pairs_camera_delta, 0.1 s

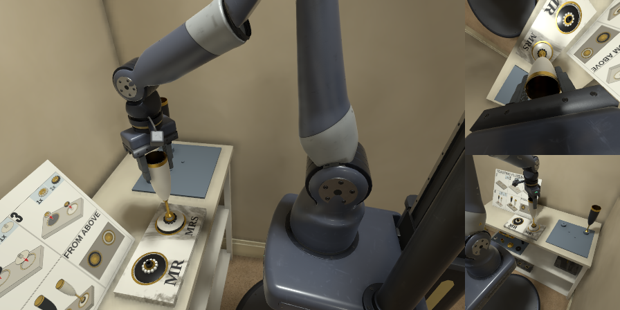R -179 34 658, 1 80 60, -71 43 -55, 52. Base. Camera 638, -2 -80 -60

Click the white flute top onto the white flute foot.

position x=+0 y=+9 z=+7 rotation rx=+0.0 ry=-0.1 rz=+0.1 grip=-9 | base forward=+0 left=+0 turn_left=+0.0
